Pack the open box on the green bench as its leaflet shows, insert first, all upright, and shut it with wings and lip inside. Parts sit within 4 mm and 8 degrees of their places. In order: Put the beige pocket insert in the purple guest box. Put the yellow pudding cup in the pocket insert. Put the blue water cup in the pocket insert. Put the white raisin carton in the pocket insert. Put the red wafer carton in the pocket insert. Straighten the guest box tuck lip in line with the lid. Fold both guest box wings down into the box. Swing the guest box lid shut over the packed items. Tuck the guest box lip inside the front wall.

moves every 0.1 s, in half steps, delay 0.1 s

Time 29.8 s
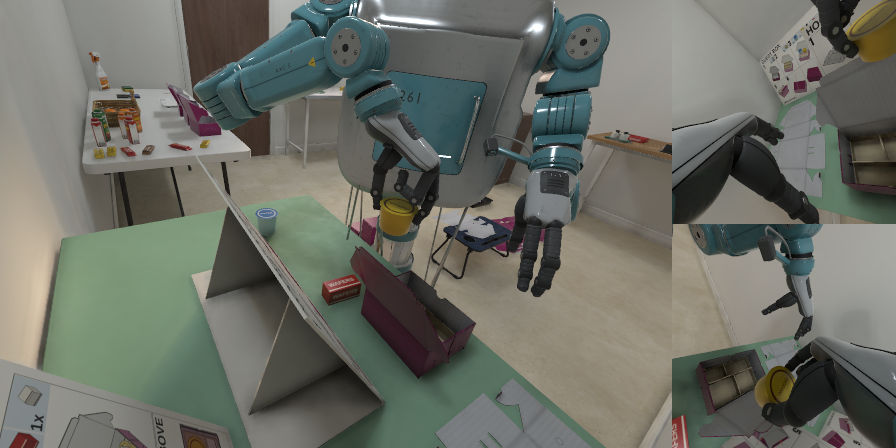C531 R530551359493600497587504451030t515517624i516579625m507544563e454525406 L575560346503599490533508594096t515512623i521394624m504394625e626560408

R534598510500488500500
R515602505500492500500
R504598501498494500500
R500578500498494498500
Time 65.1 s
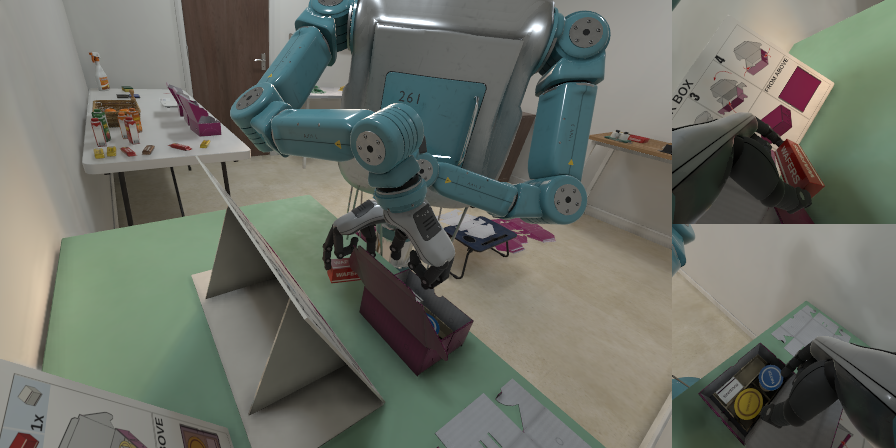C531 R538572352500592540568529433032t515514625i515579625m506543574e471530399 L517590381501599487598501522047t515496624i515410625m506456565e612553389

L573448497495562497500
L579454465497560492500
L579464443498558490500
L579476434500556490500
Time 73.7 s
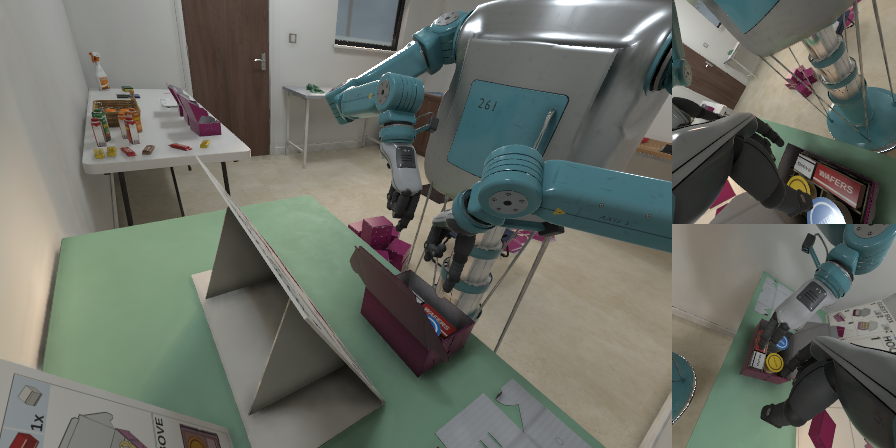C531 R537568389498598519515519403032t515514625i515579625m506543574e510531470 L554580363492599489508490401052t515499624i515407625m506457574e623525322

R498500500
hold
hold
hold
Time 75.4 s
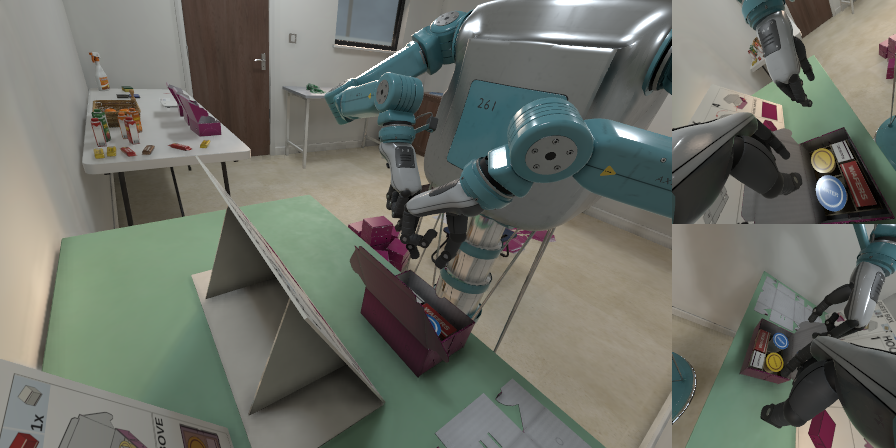C531 R536568389498598519515519403032t515514625i515579625m506543574e510531470 L541563350512599499583489445013t515474624i515435625m506457574e623519319

L462470470506442489500t500499500i500498500m500500501
L462472468508442488500t500499500i500501500e470478502
L459474467508442488500t501495499i501505499m500500498
L459478465508442488500t500499500i499500500m499500500
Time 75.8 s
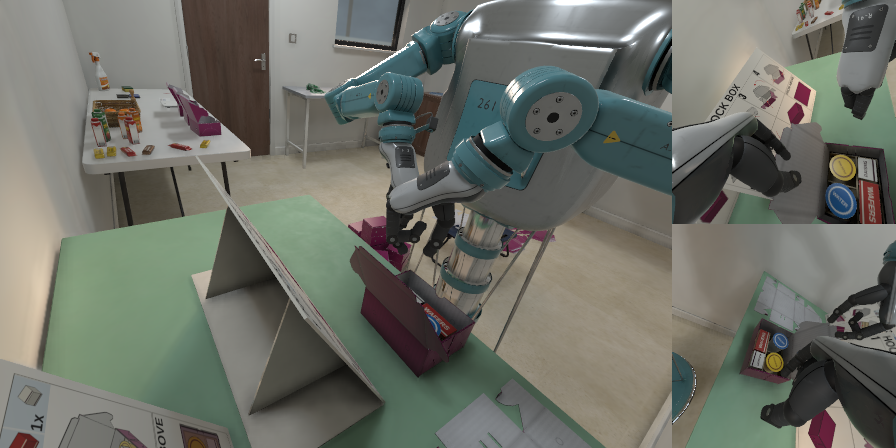C531 R536568389498598519515519403032t515514625i515579625m506543574e510531470 L533556344519597511597483484010t515472624i516437625m506457574e617515320

L459484467508444486500i499498500m500500501
L464490468507444484500m500500501
L475502476505448483500
L487516486503452483500
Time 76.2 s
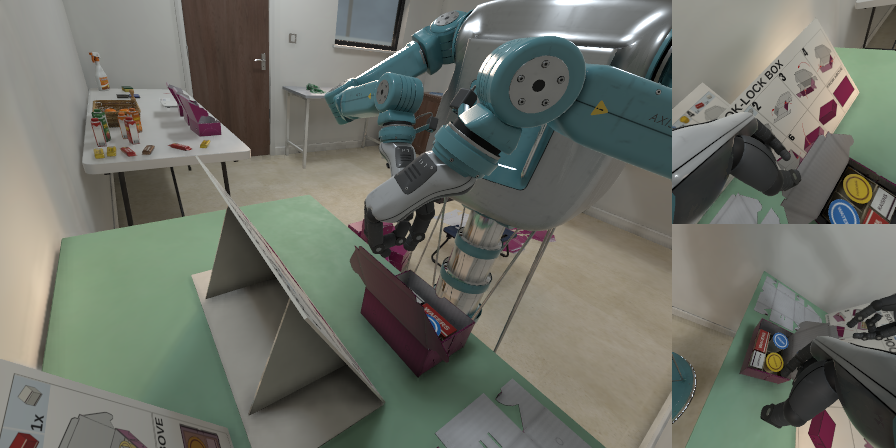C531 R536568389498598519515519403032t515514625i515579625m506543574e510531470 L525553338522594526593472524008t515470624i515437625m506456574e608512322

L497524496501462486500
L505526503500474488500
L507516503499486492500
hold
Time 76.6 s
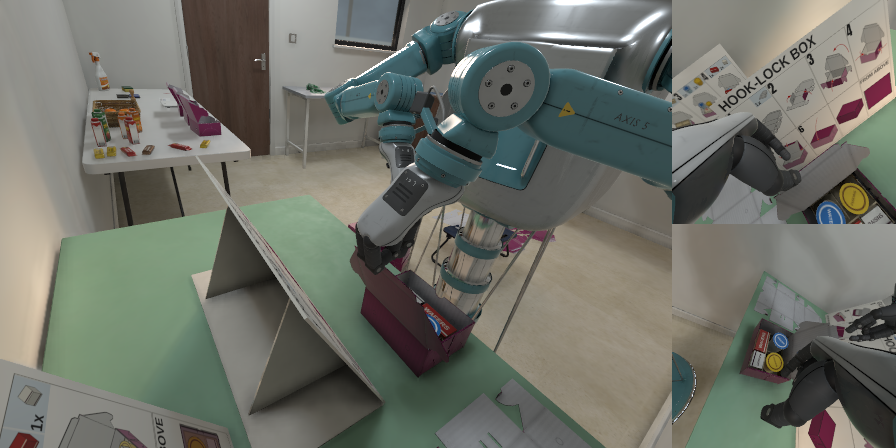C531 R536568389498598519515519403032t515514625i515579625m506543574e510531470 L524557336523591534578461549009t515471624i515437625m506456574e604512325

hold
hold
L502514502
L505528503
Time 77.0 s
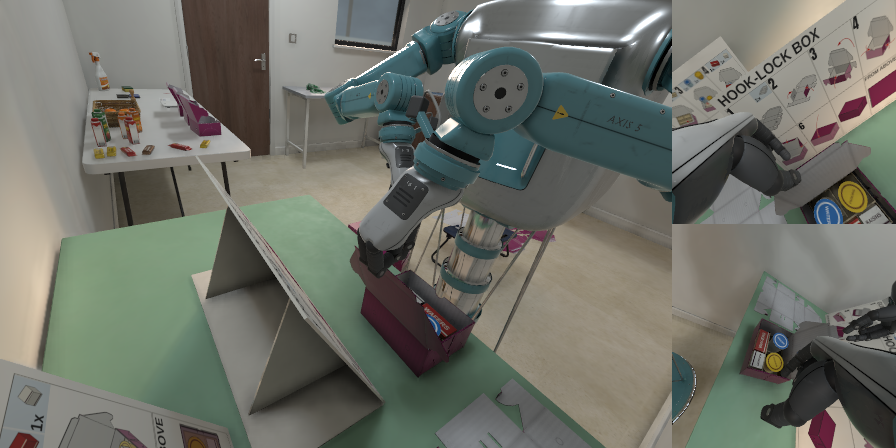C531 R536568389498598519515519403032t515514625i515579625m506543574e510531470 L524558337524591534577461550009t515471624i515437625m506456574e604512325

L509532504
L509526504
L507518505
L505514503t500497500i500501500
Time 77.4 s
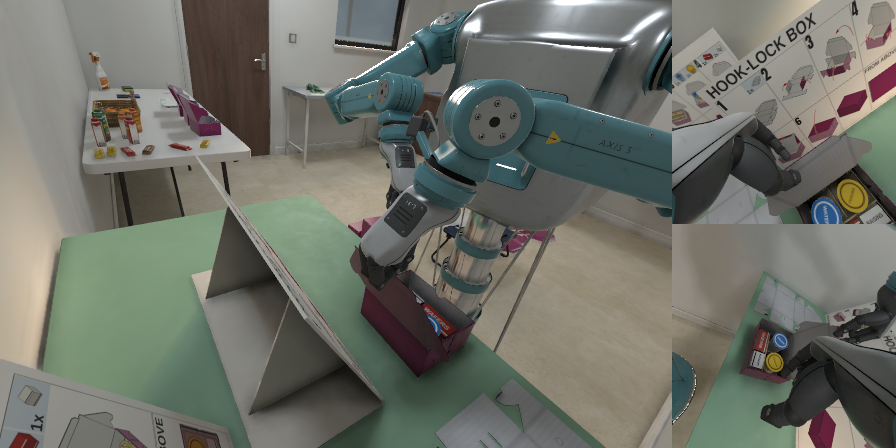C531 R536568389498598519515519403032t515514625i515579625m506543574e510531470 L526564338524591534577461550009t515471624i515437625m506456574e605515325

Lt500495500i500503500
hold
Lt500496500i501503500
Lt500496500i501503500
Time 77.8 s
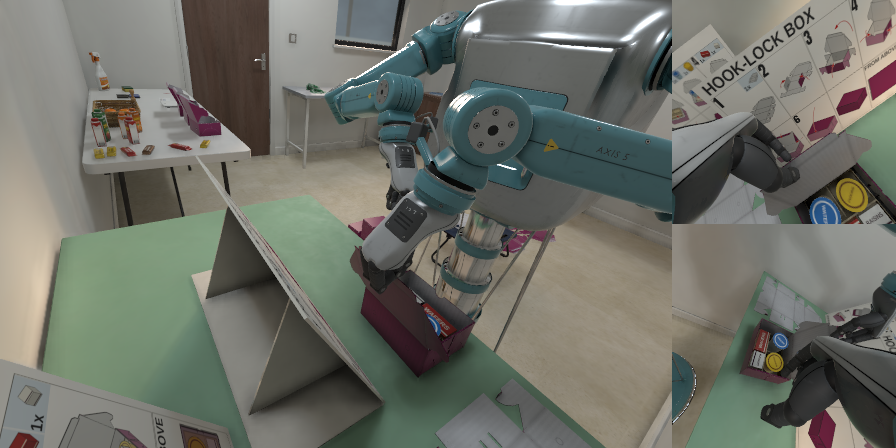C531 R536568389498598519515519403032t515514625i515579625m506543574e510531470 L526565338524591534577461550003t515466624i515439625m506456574e606516325

Li500503500
Lt500496500i500503500
Lt500496500i500503500
Li500504500
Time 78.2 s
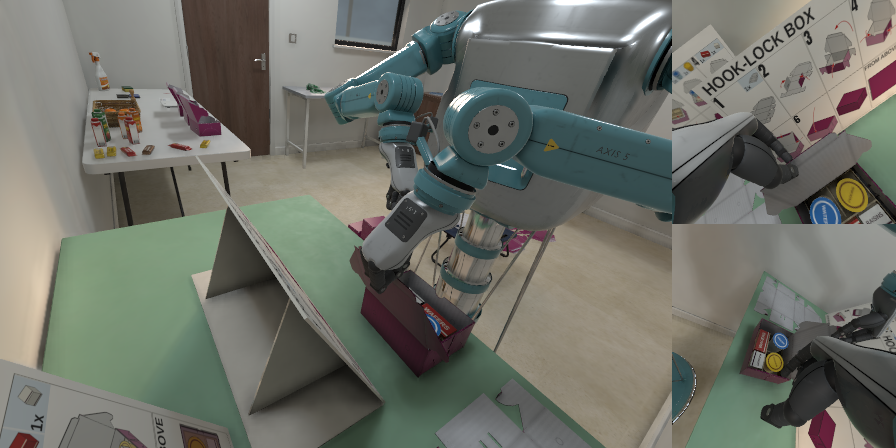C531 R536568389498598519515519403032t515514625i515579625m506543574e510531470 L526565338524591534577461550000t515462624i516443625m506456574e606516325

Lt499496500
Li501504500
Lt500499500i500501500
Lt501496498i501505498m500500499
Lt501493497i501507497m500500497
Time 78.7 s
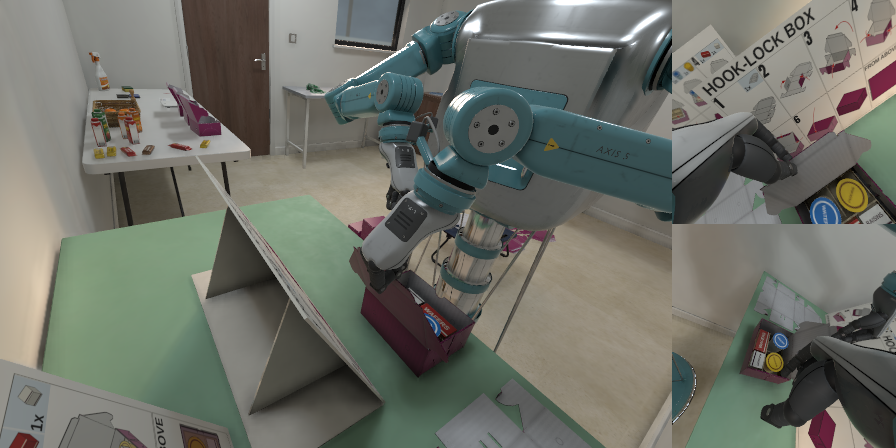C531 R536568389498598519515519403032t515514625i515579625m506543574e510531470 L526565338524591534577461550000t515459624i516446625m506456574e606516325

L502502500500500502500
L502500502496500509500t501492498m500500497
L504498501487500519500m500500497
L507498503479500530500i501507498m500500497
L509500504475500539500m500500497e561516480
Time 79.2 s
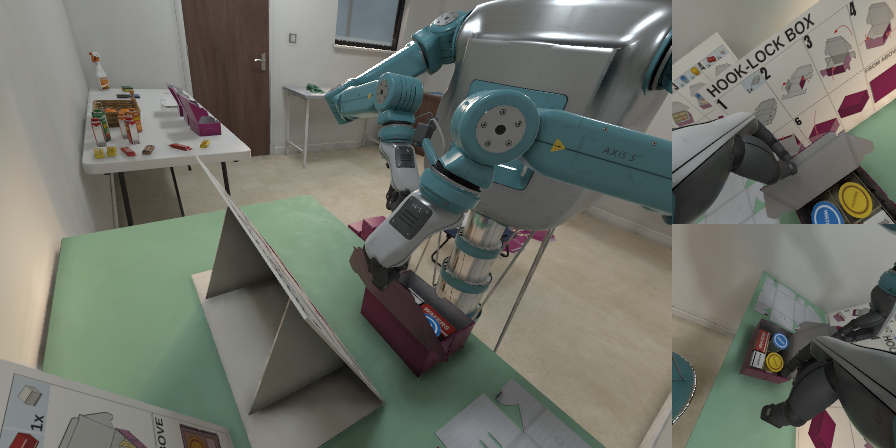C531 R536568389498598519515519403032t515514625i515579625m506543574e510531470 L526565338518594530579468552000t516458624i516446625m506456570e609518324

L509500506472500544500
L511502506472500544500m500500497
L512502508472500544500
L512504508470500546500t500494498m500500497
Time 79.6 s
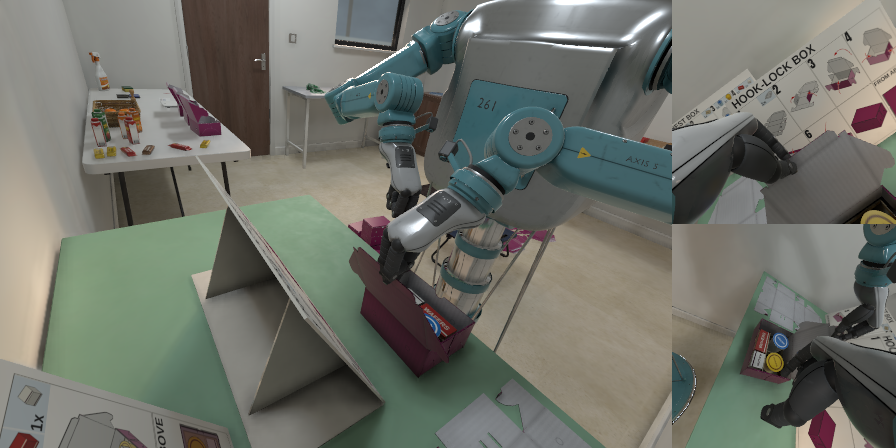C531 R536568389498598519515519403032t515514625i515579625m506543574e510531470 L527565338487599510584505555000t516458624i516445626m506456567e623522321

L512506508470500544500
L511506506471500542500
L509508506473500542500m500499498e543542525
L509508506473498542500e538542528
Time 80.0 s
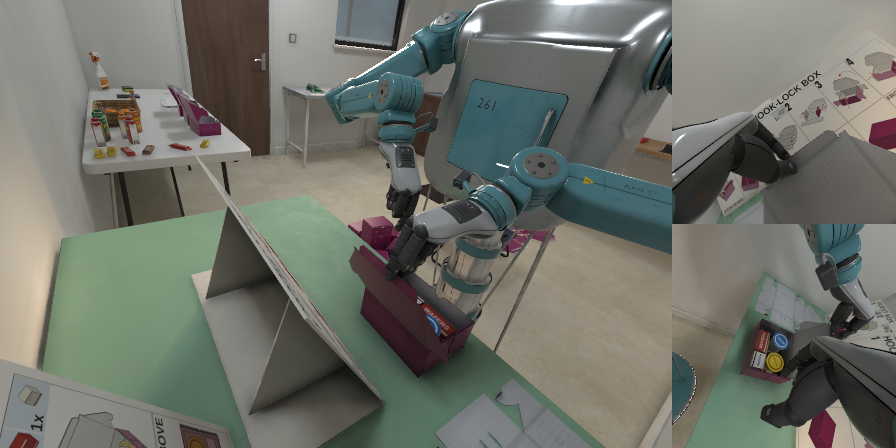C531 R536568389498598519515519403032t515514625i515579625m506543574e510531470 L528565339456589490576543549000t516458624i516445626m506456564e634531324

L509510506473498540500
L509512504474500537500
L507512503474500537500
L507514503474498537500e513534536
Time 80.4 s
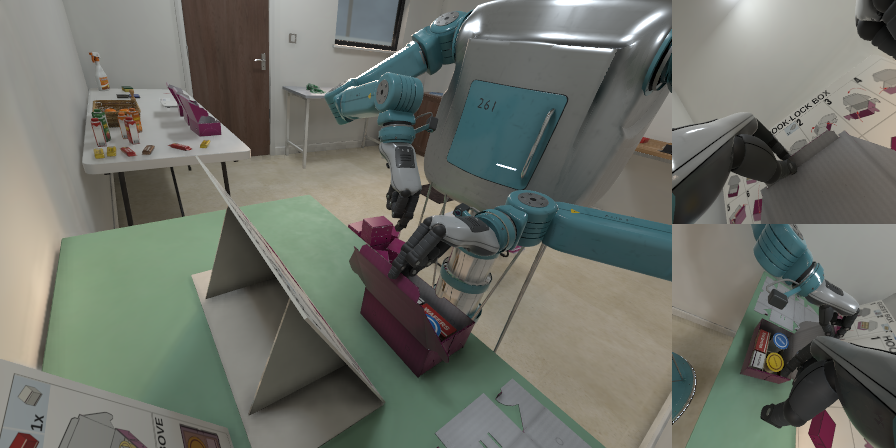C531 R536568389498598519515519403032t515514625i515579625m506543574e510531470 L530565340433569475559571538000t515458624i516445626m506455563e642540330

L507516503473498540500e500530533
L507518503471498542500
L507518503471498542500
L505518503475500539500
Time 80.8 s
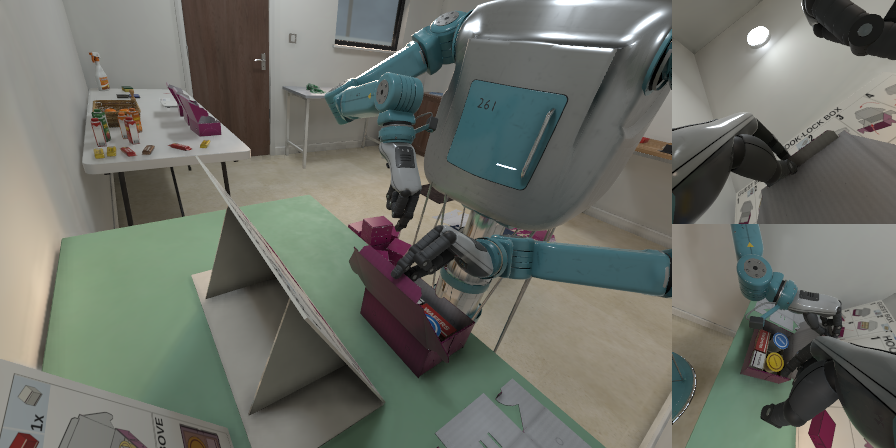C531 R536568389498598519515519403032t515514625i515579625m506543574e510531470 L530567341416541463535591522000t516458624i516445626m506455563e643547337

L502516502479500530500
L502512500484500521500
L500508500492500512500
L502504500498498502500
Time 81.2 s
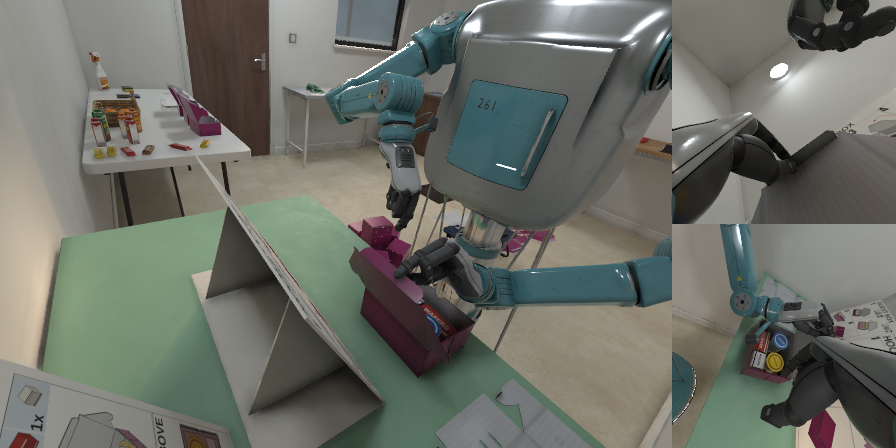C531 R536568389498598519515519403032t515514625i515579625m506543574e510531470 L531568341410514459512599507000t515457624i516445626m506455563e637550342

L509498504506498491500
L518490509512498479500
L532482518522498465500
L544478527528500456500e574474472
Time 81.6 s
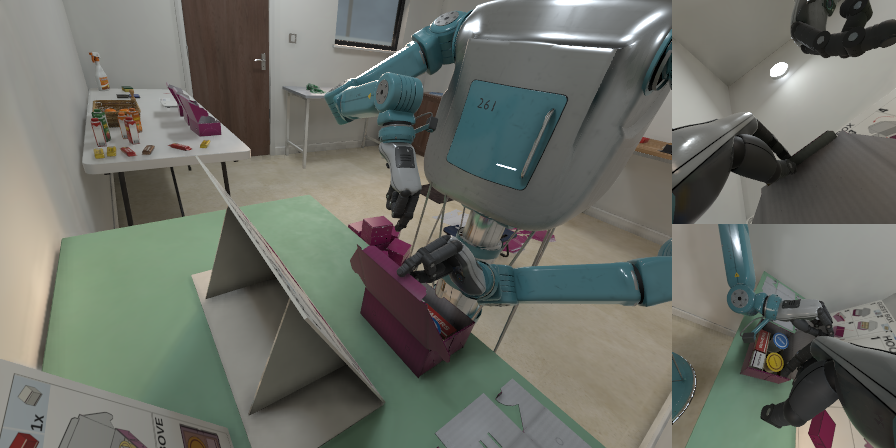C531 R536568389498598519515519403032t515514625i515579625m506543574e510531470 L533567342411520460517598511000t515457624i516445626m506455563e640550341

L553486535525502461500e565474478
L556498538517500472500e551484491
L554512537508500488500
L549520532500500502500
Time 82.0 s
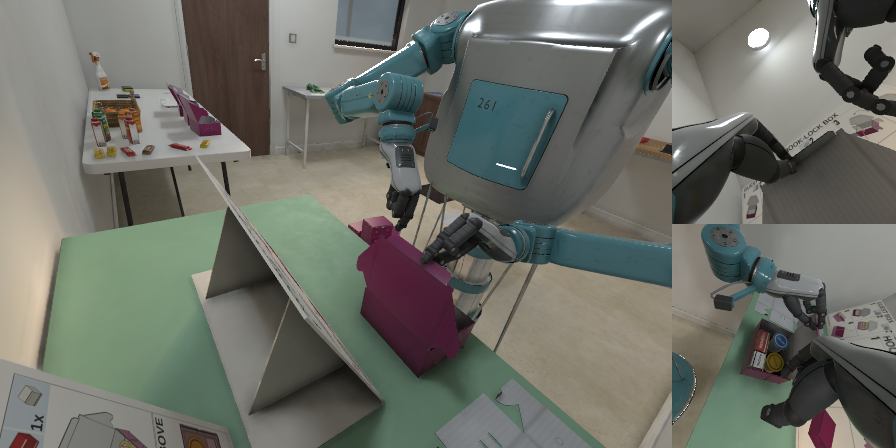C531 R536568389498598519515519403032t515514625i515579625m506543574e510531470 L544565350420550466543586527000t515457624i516445626m506455563e654545337

L539524525497500507500
L528520517495500505500t501496499i501506498
L514514508t500499499i500502499
Lt500500499i500499500
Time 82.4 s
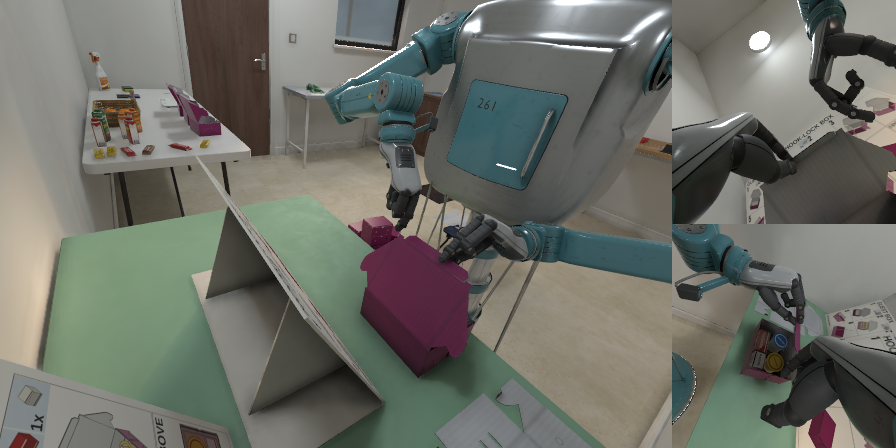C531 R536568389498598519515519403032t515514625i515579625m506543574e510531470 L553569356419548466541587526000t515458624i516445626m506455563e660546340

Lt500501500i500498500
Lt500502500i500498500
Lt500502500i500498500
Lt500507500i499495500m500500502
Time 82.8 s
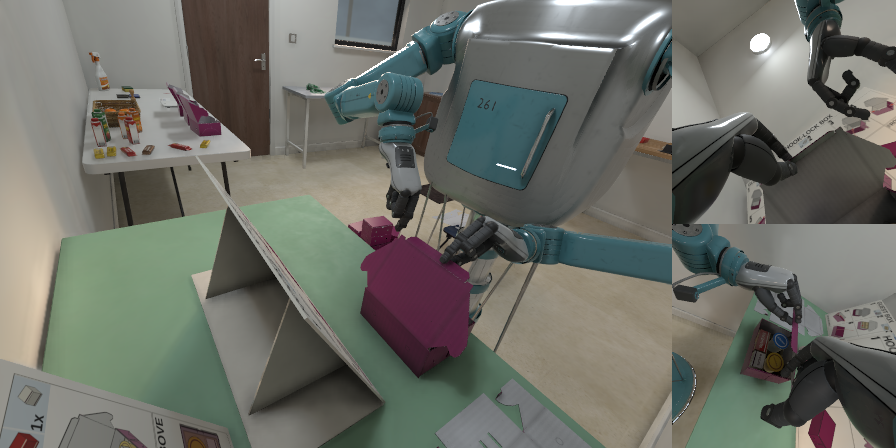C531 R536568389498598519515519403032t515514625i515579625m506543574e510531470 L553569356419548465541588526000t515459624i516443626m506455563e660546340

Lt500509500i499492499
Li499492499m500501507
Lt500505500i499496499m500503506
Li500501500m500501506
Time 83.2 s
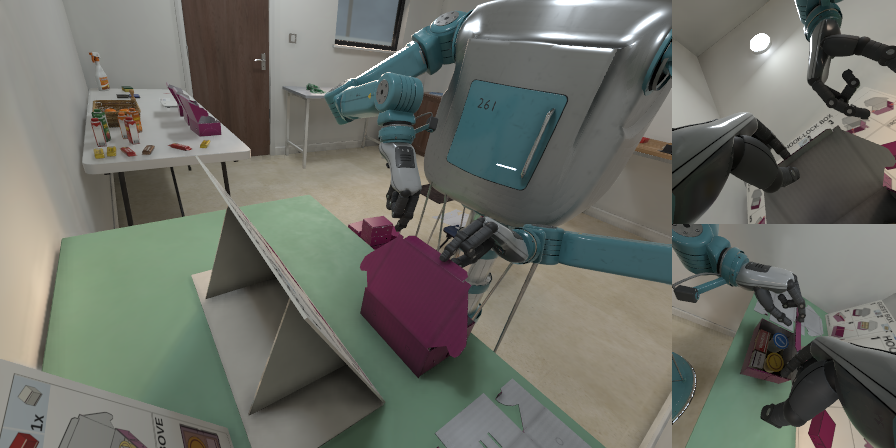C531 R536568389498598519515519403032t515514625i515579625m506543574e510531470 L553570356419548465541588526007t515467624i515435625m506456566e660546340

Lm500500505
hold
hold
L510496508505500495500i500502500
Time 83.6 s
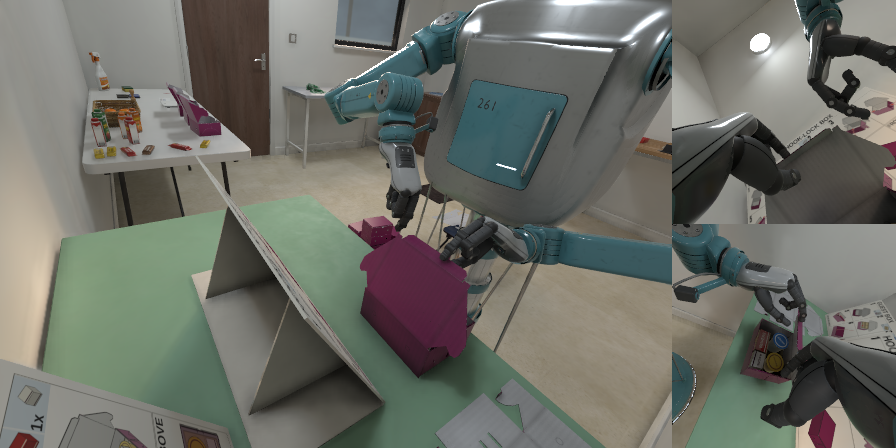C531 R536568389498598519515519403032t515514625i515579625m506543574e510531470 L553569356419548465541588526009t515470624i515434625m507457573e660546340

L519492515506500489500
R502502498495496505500 L517492515496504478500i500502500m500500501
R501506496492492510500t500503500i500497500 L506494509482510469500t500503500i500498500
R501508494488488512500t500508500i500491500 L494494503472514460500i500498500e494472467
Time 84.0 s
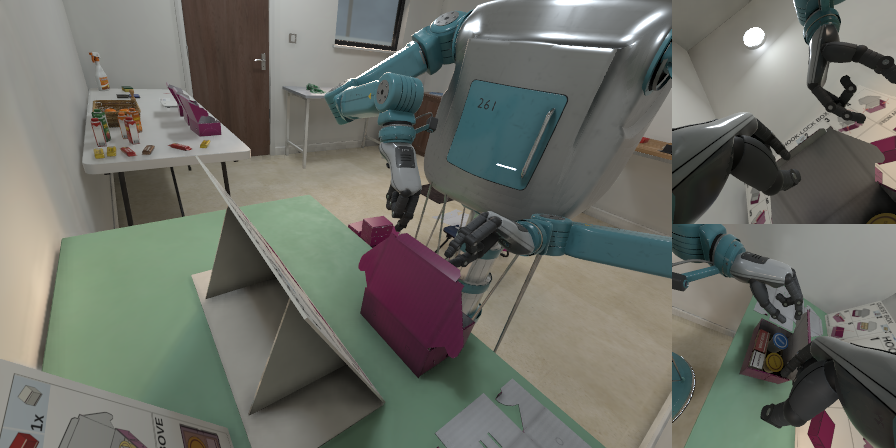C531 R536568389496598517516518403032t515514625i515579625m506543574e510531470 L556569358423555467549583526008t515470624i515436625m507457574e663544339

R501508492486484515500t500512500i500488500 L488496500465520456500
R503510493485484517500t500504499i501497499 L486496499465524454500
R503512493485484519500t500508498i501493498m500500498 L486498499467524451500
R501510492485484519500t500504500i500497500m500500501 L487498498467526451500
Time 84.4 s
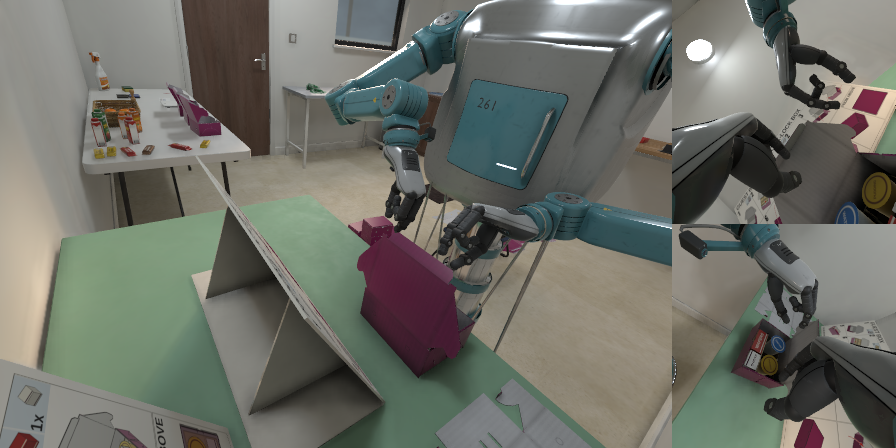C531 R536570387484598507524511404017t515524625i515569625m506543574e510532472 L555568358438568461574567500012t515473624i515434625m507457574e660538332

R501510492487482519500t500502500i500498500m500500501 L487498498469530453500e453458454
R501510492487480519500t500504499i500496499m500500498 L489500494473532452500
R501510492485480519500t500499500i500501500m500501500 L490500492473534454500
R499510492485478519500t500503499i500498500m500501500 L492500489476538456500
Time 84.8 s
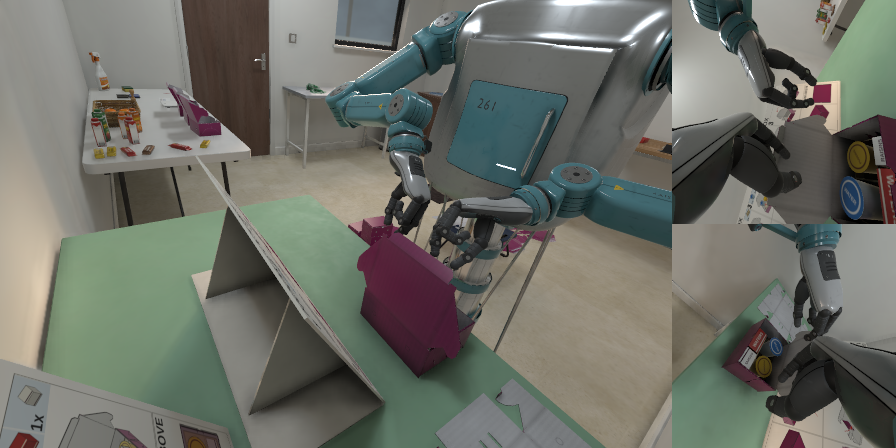C531 R536572385470595494536505407012t515528624i516566624m506543573e511533474 L553568357455577455589534470012t515473624i515434625m507457574e650530323

R499510492487476519500t499498501i499502501m500500502 L495502487478542457500
R496508491487474519500t500501500i500501500 L499504482480546459500
R494508491487474517500t500505499i500496499m500500498 L502506475481548463500
R493506493487470517500t500499500i500500501m499500500 L505506471482552471500
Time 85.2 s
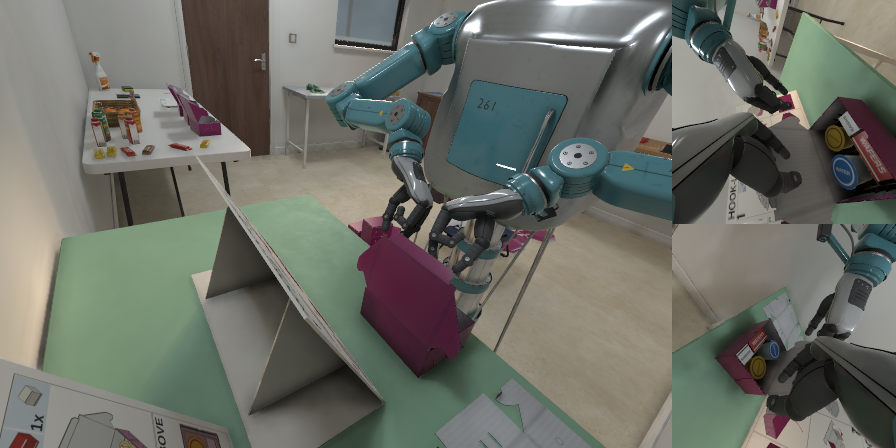C531 R535574382459589478551503414012t515528624i515566625m507543574e510533477 L552569354465581453580499440012t515473624i515434625m507457574e642517316

R493506493489468518500m500500501 L508508468485554476500
R493504493491470516500 L514508465487552486500
R493502493490470514500 L515508463487550494500e516452489
R491500496492470512500 L517510462488548502500e521462494
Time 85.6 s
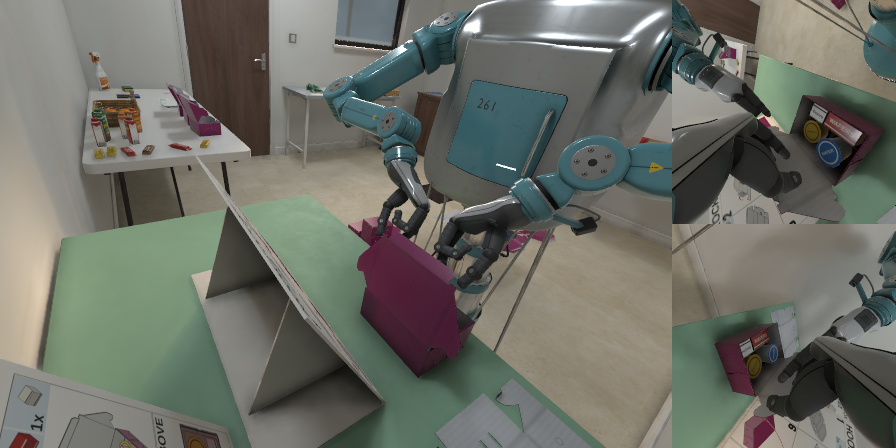C531 R533574380455581462569504428012t515528624i515567626m506543574e508530480 L553570347461581456550479416012t515473624i515434625m507457574e641505312

R489500496494472511500 L518510464489544506500e528468495
R491500496494474511500 L518510464488540510500
R489502494494476511500 L513512463486536513500
R484504493492478514500 L508514464486532511500
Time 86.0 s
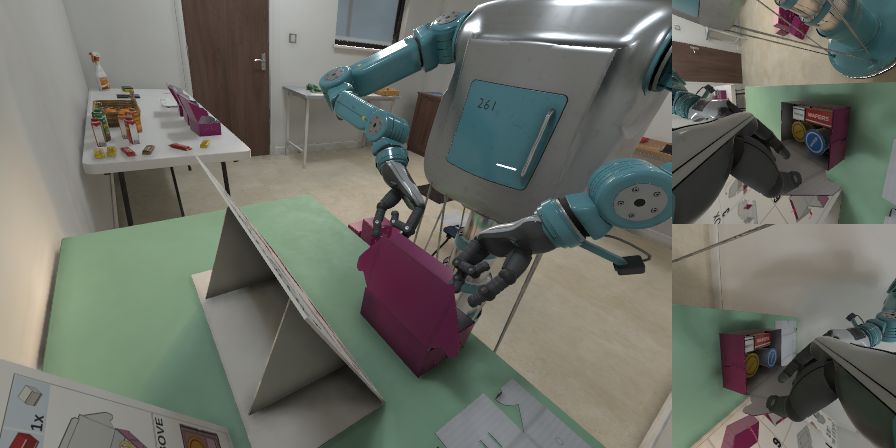C531 R531574378458574448582507444013t515527624i515567626m507543574e505525481 L556572340445575465521472406012t515473624i515434625m507457574e646498311

R482510489493478516500 L502518465488528510500
R477518486493482516500 L489522472493518505500
R475522484495488515500 L480524477496508503500
R482516489498494509500 L481516487
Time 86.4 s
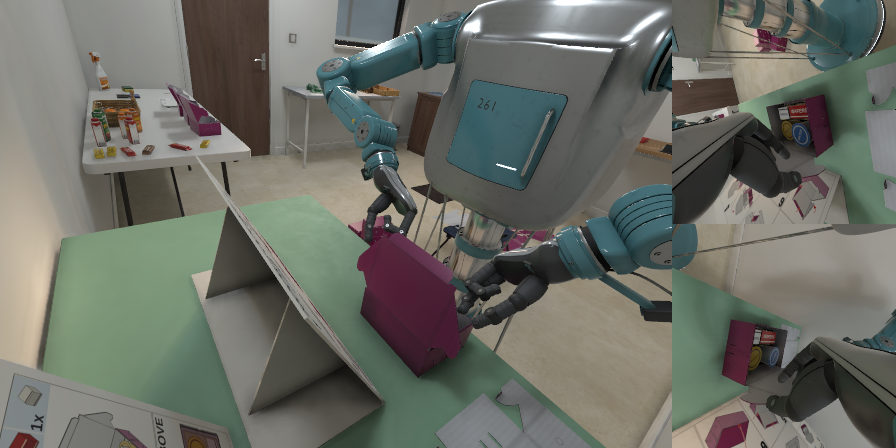C531 R527576376459566438589514456013t515527624i515567626m507543574e503520479 L556576332433569471506465406012t515473624i515434625m507457574e648498311

R493506495498498502500
R500500500
hold
hold
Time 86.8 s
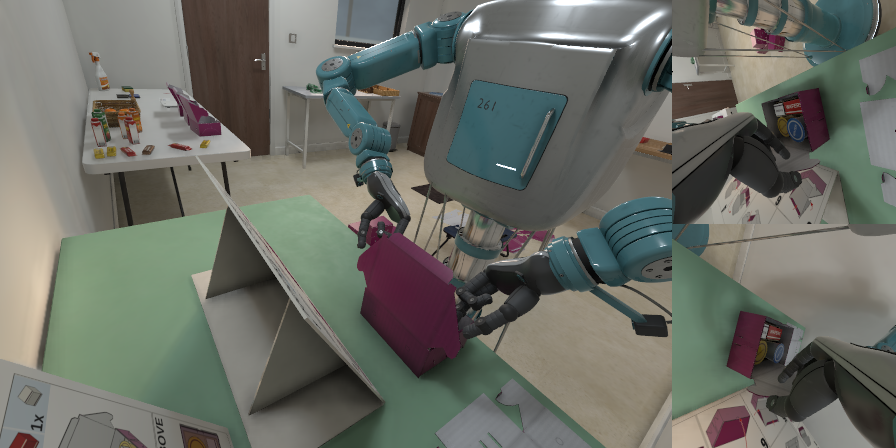C531 R525578374458564435590517459013t515527624i515567626m507543574e502519478 L554577331433568471505465406012t515473624i515434625m507457574e645500311

R495500495504500499500 L497500496502500498500
R492498491506498497500 L493500495506500497500
R493502485505498495500 L489502496508502499500
R494506481505498495500 L486508499508502499500
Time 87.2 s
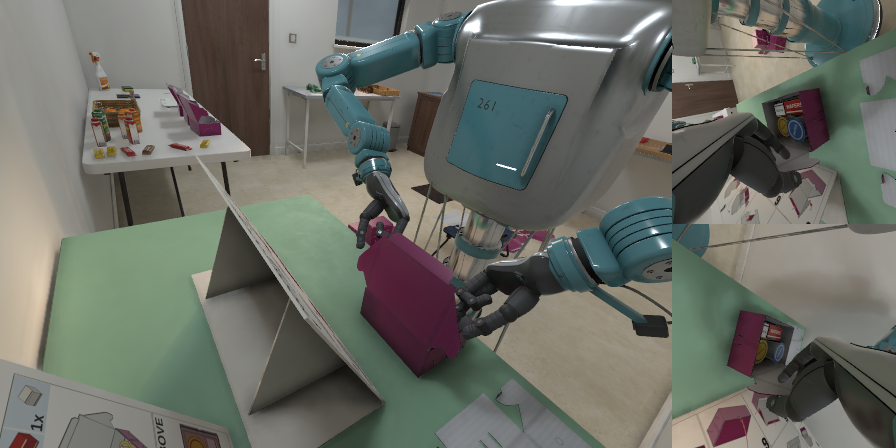C531 R524578373459566436590517460013t515527624i515567626m507543574e502517476 L553577330434569472504466406012t515473624i515434625m507457574e645500311

R500510480 L483514507
R507514480502502500500 L484518513502498500500
R510514488502512500500 L492512512500488500500
R509506492500520500500 L498506509500478502500e489484498
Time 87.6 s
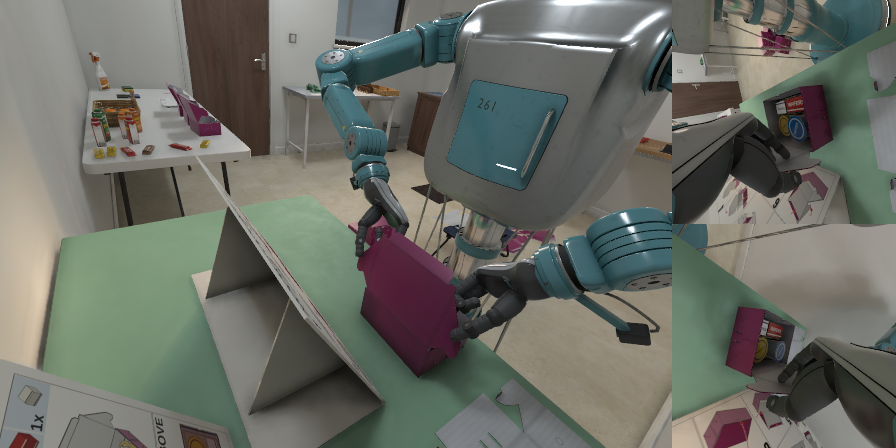C531 R524580369461568438590516460013t515527624i515567626m507543574e502516470 L550580332434571475504470405012t515473624i515434625m507457574e641503311

R508500497498524498500 L499500506502476502500
R506500499498526498500 L499500506502476502500
R506502499498528498500 L499500508502474502500
R508500497496528501500 L500500510502470502500
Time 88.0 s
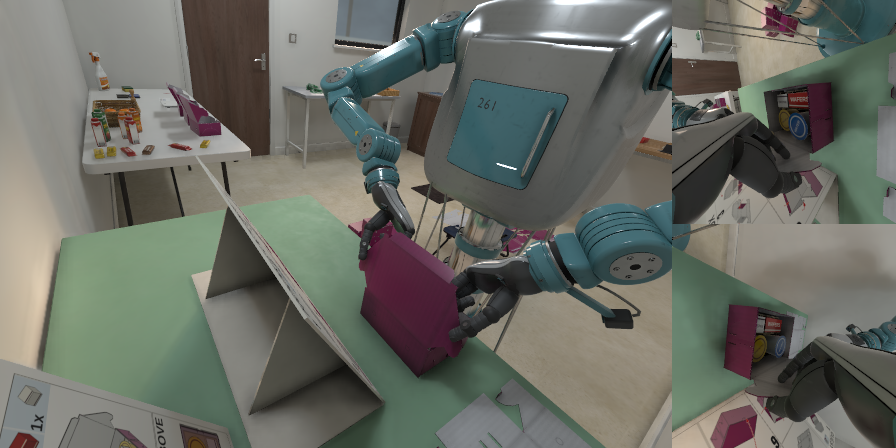C531 R526581369452568445583515446013t515527624i515567626m507543574e507526472 L550581333438571465520471406013t515473624i515434625m507457574e640500311

R508500497496532501500i499500499 L499500508502466502500t500499500
R509500496498536498500 L499500506502464502500t500498500
R509500496498538498500t500502500 L499500506505462503500i499499500
R509500496495538497500t501501500i500498500 L499500508505462503500t500499500i499502500
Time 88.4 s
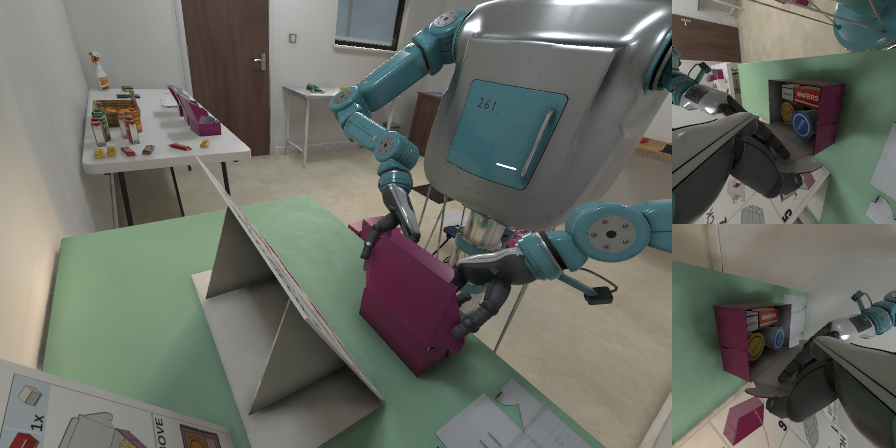C531 R527581368441568457568513427014t515526624i515566625m507544574e515537473 L550581334448571453541473413014t515475624i515434625m507457574e643508312

R511498496495536497500i500497500 L500500510507462503500i500504500
R511498496497536494500i500496500 L500500510509464504500i501505500
R511500494497534492500i500496500 L500500510512466508500i501505500
R511502494496532491500i500496500 L500500512514468510500i501505500
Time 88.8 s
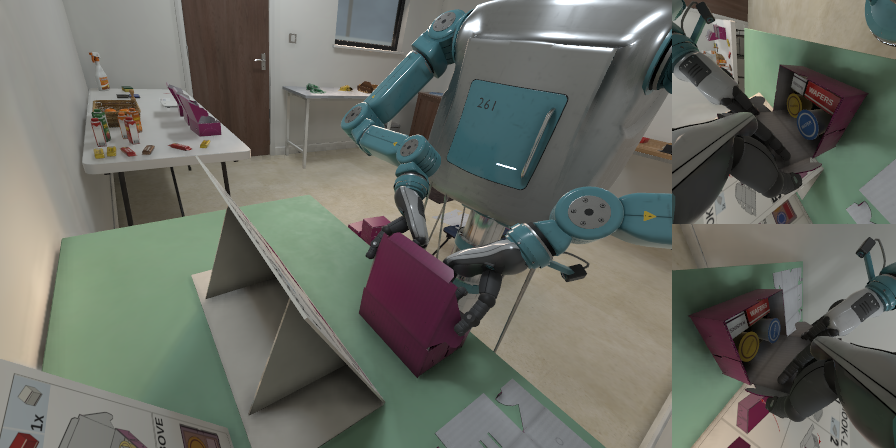C531 R528581368433569473546509411013t515526624i515564625m507544574e524546469 L550581336461573444564478427012t514474625i515437625m507457574e645516315

R513502495492528489500i500496500e530518484 L500502512514472512500i500505500
R513500495490522492500t500501500i501496500e525516491 L502502512513478514500i500505500
R514502497489516496500i501496500 L504502511511486516500i500505500
R512504500487510498500i500496500 L506504511508490519500i501505500
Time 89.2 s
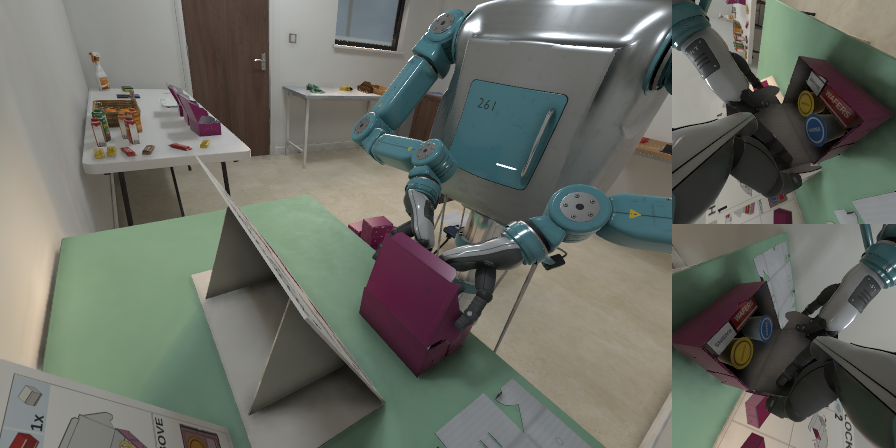C531 R531582367434573483527501404010t515526624i516559625m507544574e531550466 L551582338466575444580491440009t514474625i516443626m506457574e647523318

R513504502488506500500t500501500i500496500 L508506509506494521500t501496499i500502499
R511506504488504502500i500496500 L508506509504496520500t502492499i501504498m500500498
R511504502490502502500i501496500 L505504507501498516500t502490498i501506497m500500497
R506504501492500501500t501506499i500498499m500500499 L503504506502500512500i501504498m500500497
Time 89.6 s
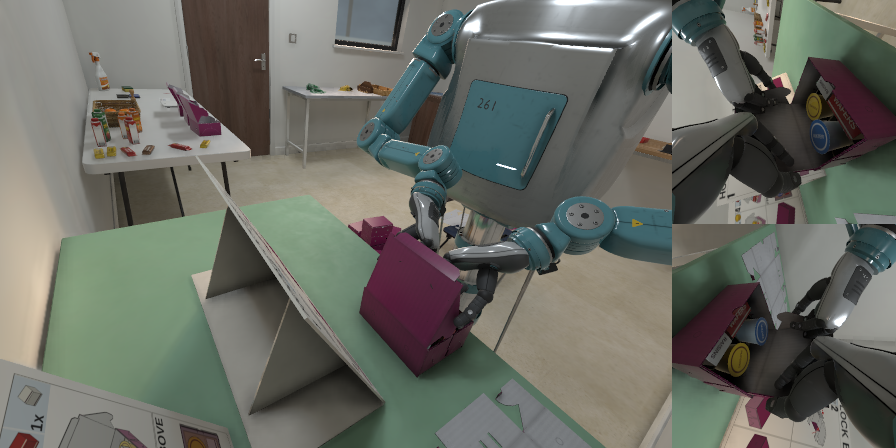C531 R533582368433572480521493402008t514525625i516554625m507544574e535553468 L552582340458573445583506444004t514472624i517448625m506457574e653527321

Rt502510498i501495498m500500497 L503502504t501494499i501503499m500500497
Rt502510498i501496498 L500500502500500502500t500498499i500500501m500500497
Rt501509498i501496498m500500497 L500500500t500499500m500500497
R502500500m500500497 Li500501500m500500497
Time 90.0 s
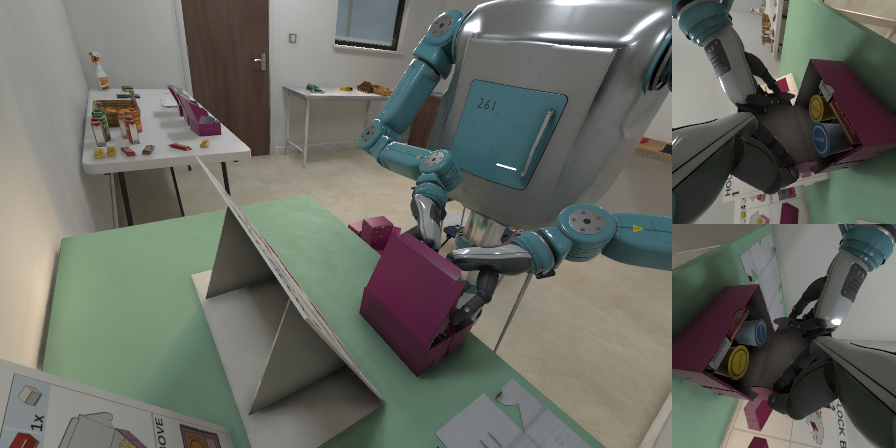C531 R534583368433571478521489403000t515532624i517549624m507544572e536554470 L552583341455571446582511444000t515466623i518452624m507457570e656529323

Rt500503499i500499500m500500497 Lt501497500m500500497
Rm500500497 Li500502500m500499498
Ri500498500m500500497 Lm500499498
R500500500t501503499m500500497 Lt500496499i500504499
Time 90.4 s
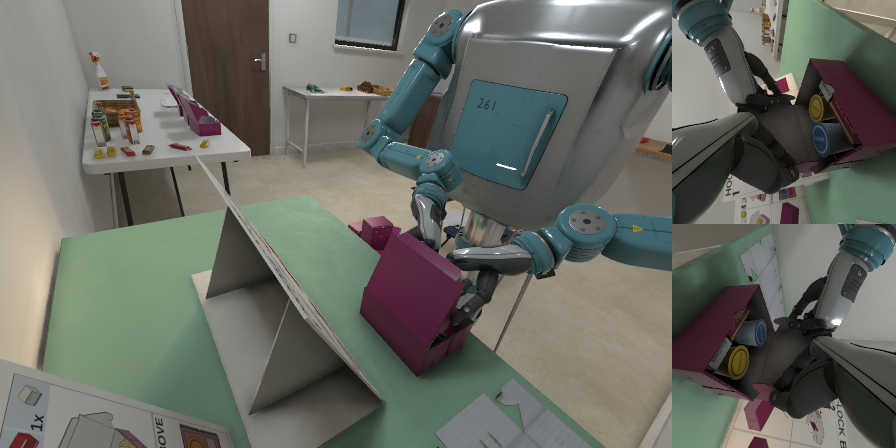C531 R534583368433571478521489403000t515534623i517548624m507544568e536554470 L552583341455571446582511444000t515466624i517452624m507456566e656529323

Rt501504499i500497499m500500497 Lt501495499
Li501504499
Rt501505499m500501498 Lt501493499i501505498
Lt501492499i501506498
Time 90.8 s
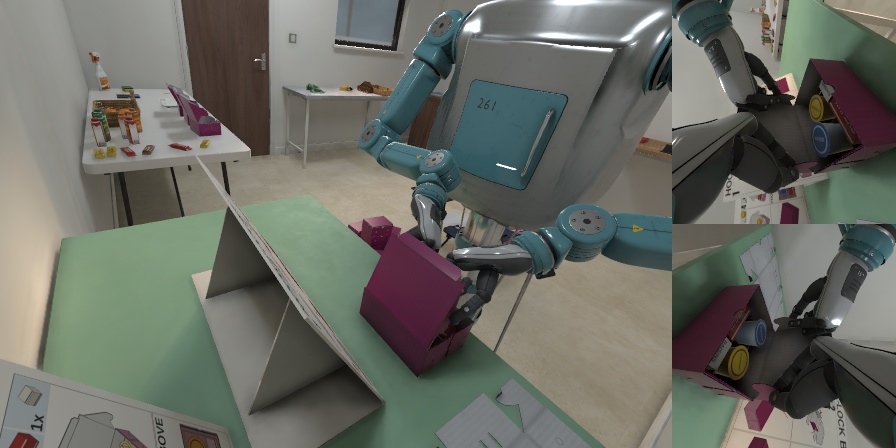C531 R534583368433571478521489403000t515534623i517547624m507544565e536554470 L552583341455571446582511444000t515466624i517453624m507456565e656529323

Lm500500499
Ri501497499m500500499 Lt501491498i500503499
Li501505498
Li501506497
